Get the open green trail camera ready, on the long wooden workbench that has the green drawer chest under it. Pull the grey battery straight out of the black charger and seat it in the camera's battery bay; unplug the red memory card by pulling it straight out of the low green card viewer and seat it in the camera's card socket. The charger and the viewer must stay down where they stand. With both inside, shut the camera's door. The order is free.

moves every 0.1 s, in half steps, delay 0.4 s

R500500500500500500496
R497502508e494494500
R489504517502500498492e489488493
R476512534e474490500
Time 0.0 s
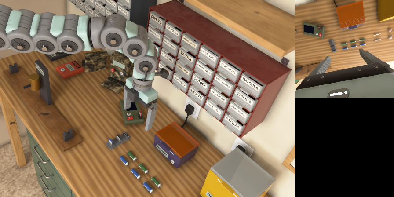C543 R513700442500600500565500424110e459620443

R464518555504500496489e458500509
R474510562504496494500e460522533
R497496542502496494500e474542558
R493502520502500498500e483558569
R476514506500504504500e484550561
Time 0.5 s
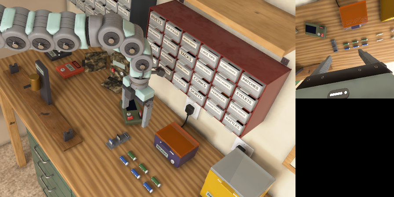C543 R509703449502600501565500424098e454619443

R474516504500504504500e487532541
R487508509e490516529
R491506511500500500500e492512527
R491504515e494512530
R491504513e492512533
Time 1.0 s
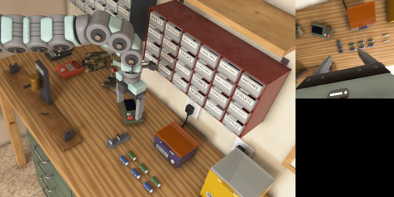C543 R505704456504600503565500424098e448630457

R491504513e492510531
R491504515500500500500e490510531
R491504513e492510529
R493504513500500498500
R493504513
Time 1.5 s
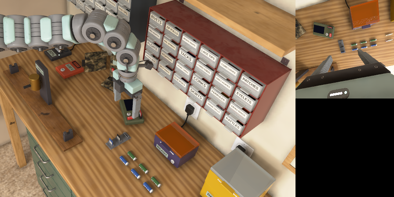C543 R502705459504600503565500424098e446633465

R489506515502500500496
R478508538502500498500
R459514569504500496500
R440522594504500494500
R432526597504500494500
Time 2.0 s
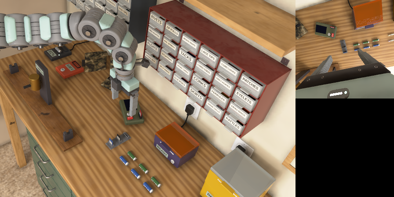C543 R500706462505600504564500424098e443635471

R432526599504500496492
R436522594504500496500e424526593
R436522594504500496496e423538579
R436520594504500496500e420548565
R438520594504500494496e416542558
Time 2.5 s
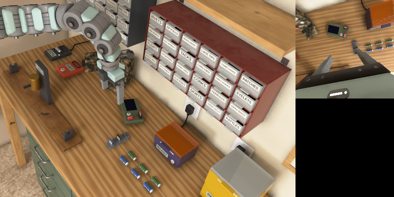C543 R486711485510599509564500423086e428641500

R434522599504500494500e409532554
R433522601506500496495e405522548
R435520601506500494500e404524540
R433522601506500494496e404522534
R431522601506500494500e406522528
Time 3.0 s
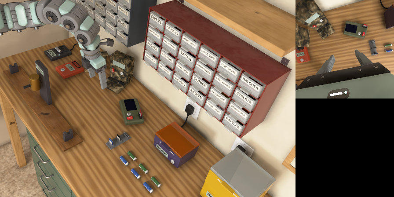C543 R468717510516598513564500423078e405651517

R435520601506500494500e409520520
R435520601506500494500e415526512
R432522599506500494500e416520510
R432522599506500494500e420522505
R431522601508500493500e428516507
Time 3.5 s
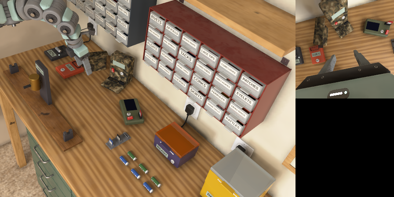C543 R451722537521596518564500423069e380656526

R432522599507500491500e434518506
R433522601508500493500e442516506
R435522601508500493500
R436522598508500493500
R434524597508500493500
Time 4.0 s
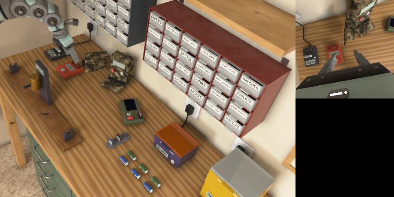C543 R432728563527594522564500423069e361662528

R436526594506500494500
R442524588506500494500
R447524578506498494500
R458522565506498496500
R469516552506498498500
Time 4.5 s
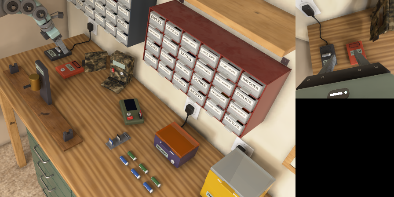C543 R415735589533591526563499422069e350664532

R482510531504500498500
R489508517
hold
hold
R500500500
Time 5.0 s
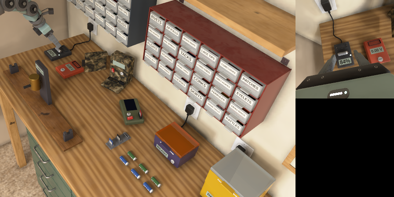C543 R404740605536588529563499423069e348667536

hold
hold
hold
hold
R502504502500500500495
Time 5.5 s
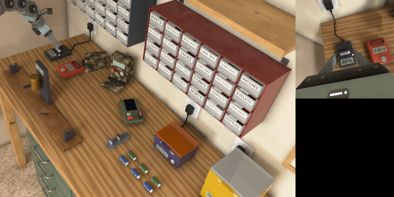C543 R403741606536588530563500423069e349667537

R504512504500500500491
R506522506500498500500
R508532505
R508538505
R508536505502498500500
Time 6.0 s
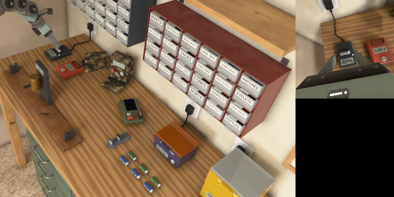C543 R404742606536588530563500423066e349668537

R506526506
R502522504
R500514504
R502510500
hold
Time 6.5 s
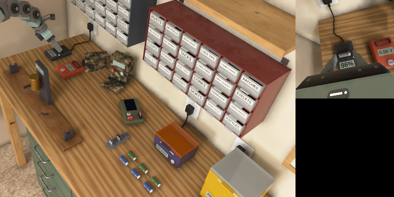C543 R406751607536588531564500424060e355672537

hold
R498500500500500502476
R500500500
hold
hold
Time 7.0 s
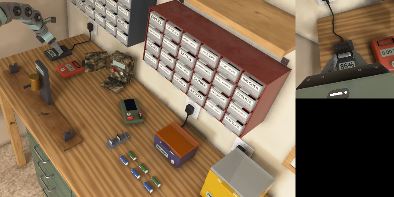C543 R406753608536588531565500424060e356673537

hold
hold
hold
R500496500
R500492500
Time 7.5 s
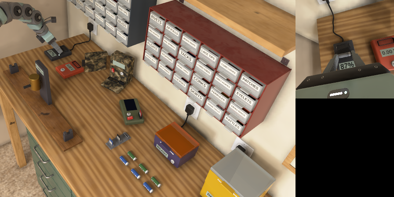C543 R406753608535588531565501424050e356673537

hold
hold
hold
hold
hold
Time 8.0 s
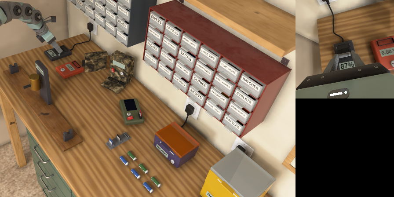C543 R406752608535588531565501424050e356673537

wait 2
R500496500
R500492500
R500482500
R500472498
R499462488500498498500
R504458472
R514462445498496500500e466478476
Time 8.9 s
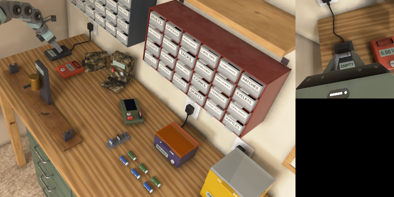C543 R406750608535588531565501424050e355672537

R525470422498492500500e468480466
R536476411498490500500
R548480409498492498500
R556480414498492498500
R560484414498490498500
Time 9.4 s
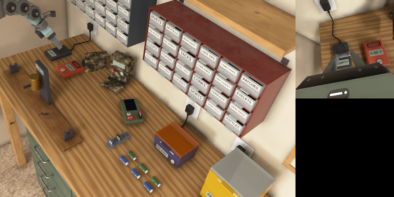C543 R409740597534588533568501427050e348667532

R565486418498490498500
R569486421500490500500
R571488425500490500500
R577486427500492500500e565512478
R576490433498490500500
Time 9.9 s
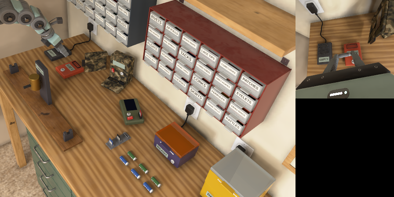C543 R424735574532588535574500433050e351668522

R582490436498490500500
R586492440498490500500
R593492448500490500500
R596496460500490500500
R596500470500492500500
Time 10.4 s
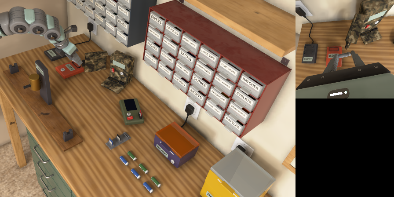C543 R444732555528588538580500440050e369672516

R593502488500492500500
R588502502500492500500
R565502510500494500500
R539502511502496500500
R515502509
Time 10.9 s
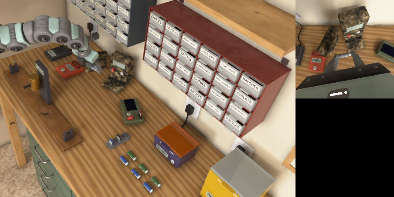C543 R469732546525588540585500447050e397673509

hold
hold
R500498500
hold
hold
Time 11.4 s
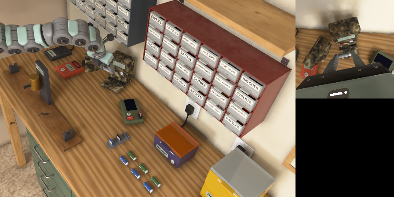C543 R479732548523588541587501450050e408672508

hold
R502508504
R505520508
R509538515500498500500
R511552521
R512560525
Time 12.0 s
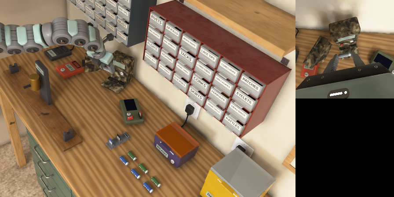C543 R479732548523588541587500450050e408672508

R512560527500500500500
R516548527
R516536527
R512526523
R507518518
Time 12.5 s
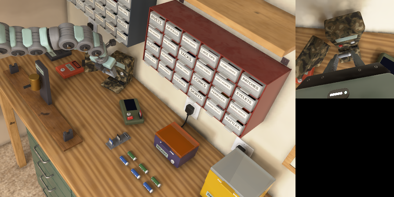C543 R482744553522588541587501451050e413675507

R505512512
R504506506
R502502502
hold
hold
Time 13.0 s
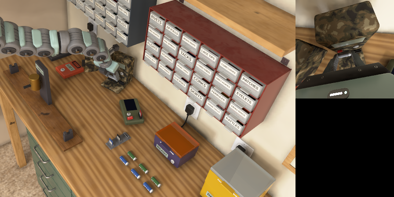C543 R485753559523588541587501451050e419675508

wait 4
R500502500
R498504500
R498508500
R498512498
R498512498
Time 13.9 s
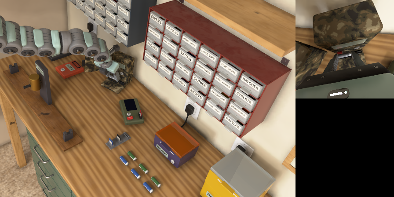C543 R485753560523588541587501451050e419675508

R496514498
R496508498
R498504500498498502510
R498502500498498502504
hold
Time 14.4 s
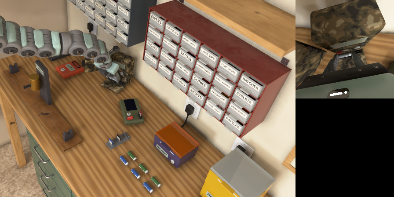C543 R485755560523588542587500451050e419676507

hold
hold
hold
hold
R500496498
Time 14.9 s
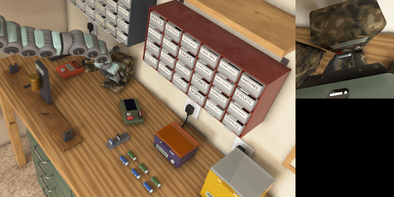C543 R485755560522588541587501451054e420675507

R498492498
R500488498
R500488498
hold
R500498500
R500498500500500500478
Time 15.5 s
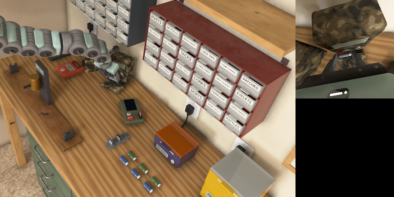C543 R485754559522588541587501451054e419675508

hold
hold
hold
hold
hold
hold
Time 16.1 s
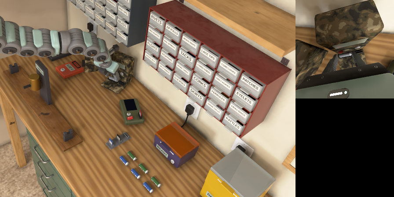C543 R485753559522588541587501451043e418675508

R502504500
R502508500
R502512500
R498514498
R496518498
R494518498
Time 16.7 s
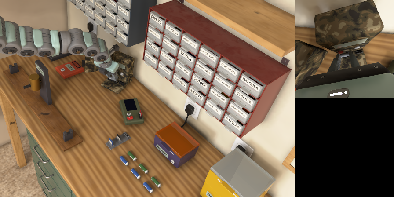C543 R485753559522588541587501451032e419675507

hold
R494516498
hold
hold
R496510498
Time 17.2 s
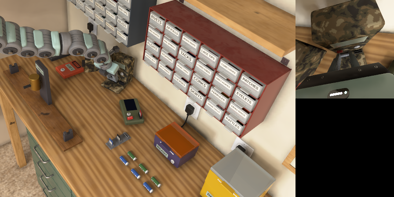C543 R485754559523588541587500451031e419676507

R496504498
R493490490
R493472480500502502503
R499460460500508500500e472492500
R506460437498516500506
R525466420500526500500
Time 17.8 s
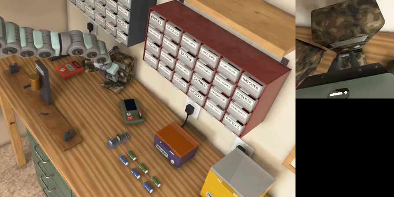C543 R484754558522588541587501452032e418676507

R542472409500534500509
R555476400498538500500
R556482402498538502500
R558484402500538500500
R558486402500538500500
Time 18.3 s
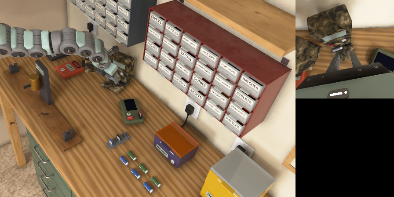C543 R489744541530588537577500436041e413675504

R558488402498538500500
R562486402498538500500
R560490406500538498500
R554494412500534498500
R540500435500526500500
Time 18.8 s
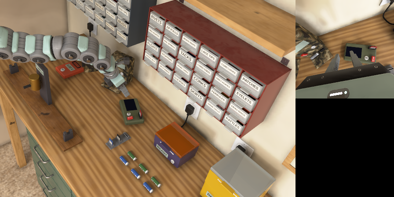C543 R504740514540589524551500414041e420674495

R527502460500516500500
R513502483498508500500
hold
hold
R498500500
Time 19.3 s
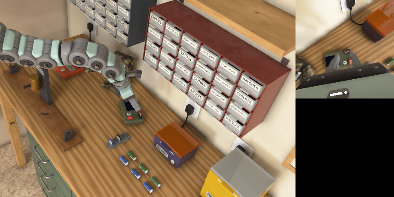C543 R517739495545588513526501403041e428672486

hold
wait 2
R502506502502500500497
R504514502502500498496
R508526503
R510536505
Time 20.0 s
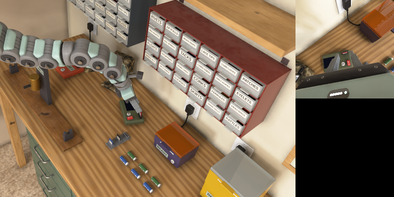C543 R517739494545589511525500403041e428672486

R510536505
R506530502
R504522502
R502514500
R502506500
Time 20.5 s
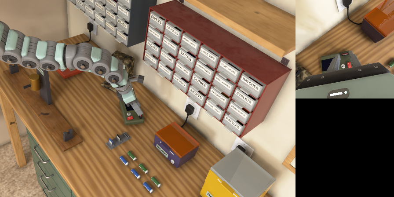C543 R519746495546588512525500403037e431673484

hold
hold
R500500500500500500486
hold
hold
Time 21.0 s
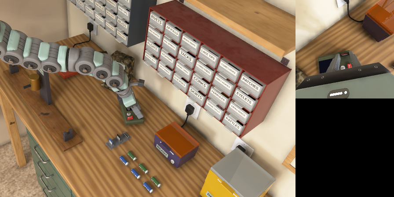C543 R520749496546588512525500403037e432674484

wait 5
R500498500
R500494500
R500494500
hold
hold
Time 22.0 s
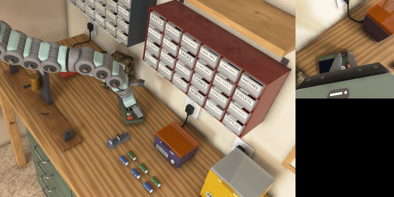C543 R520749496546588512525500403024e432674484

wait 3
R500494500
R500490500
R500488500
R500490500
R500494500
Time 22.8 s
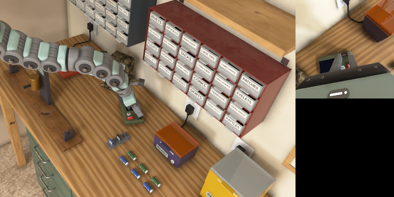C543 R520748495546588512525500403024e431674484

hold
R500500500500500500490
hold
hold
hold
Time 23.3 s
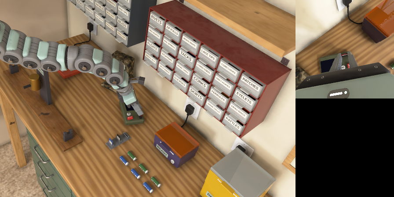C543 R520746495546588512525500403024e431673484

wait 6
R500498500
R500494500
R500484500
R498476502
R496466504500498500500e497486512
R493460511500494500500e495484516
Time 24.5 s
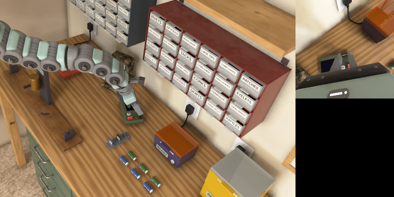C543 R520745495546588512525500403023e431673484

R486462525500486500500
R473472542500478502500
R464480559500472502500
R459486569500468500500
R455492573500464500500
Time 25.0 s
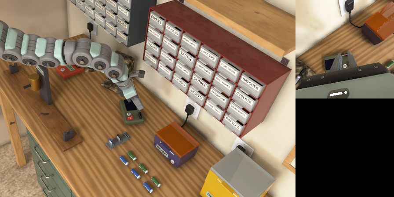C543 R518736498546588514530500405023e429670488

R453494573500464500500
R455494571500464500500
R453498573500464500500
R453498573500462500500
R453496571500464502500
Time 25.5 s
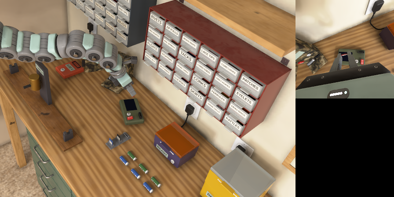C543 R507732515539588527556500417023e423671494

R458496567500466500500
R462498563500468500500e496492524
R471500546500476502500
R482498531502486502500
R491500513
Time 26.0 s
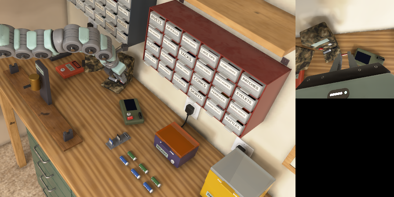C543 R495732535529588538580499440023e419671500

R496502504500498500500
hold
R500500500
hold
hold
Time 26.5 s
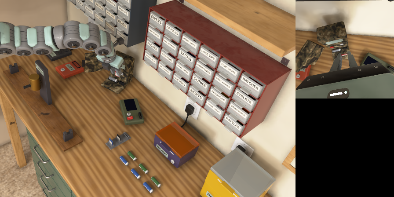C543 R490732542523588541587500451023e418670503

hold
R502510504
R505522510500502500500
R509540519500504500500
R512552527500506500500
R516550529500506498500
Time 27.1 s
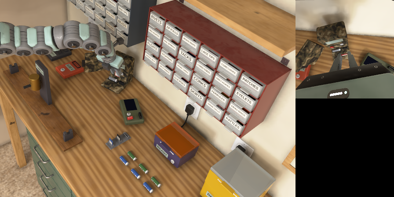C543 R490732542523588541587500451023e419670503

R518542529502506498500
R518532525
R515520519
R507512514
R505506508
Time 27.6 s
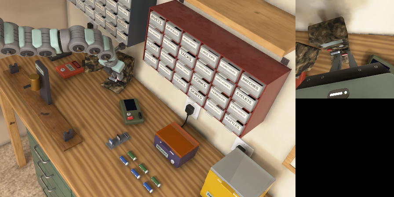C543 R493744548524588540585500448023e423672504

hold
hold
R502498500
hold
hold
